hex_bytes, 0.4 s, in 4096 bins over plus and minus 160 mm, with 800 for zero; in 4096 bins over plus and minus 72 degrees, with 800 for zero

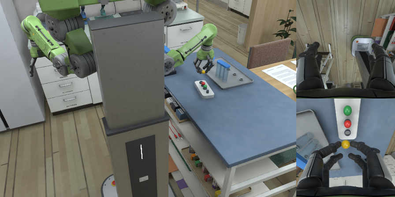R 289 736 1292, -2 98 17, -99 1 -16, 19, tips 18 -17 146, 18 18 147, -18 14 146, -18 -15 146. L -590 654 1204, 0 100 0, 95 0 32, 126, tips 18 74 147, 18 -74 147, -18 -74 147, -18 74 147. Base. Camera 841, -3 59 81, 100 4 0

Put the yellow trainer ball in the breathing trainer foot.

83C8448EE800800800F7A800800800800800800800800800800800800800800800800800800000800800800800800800800800800800800800800800800
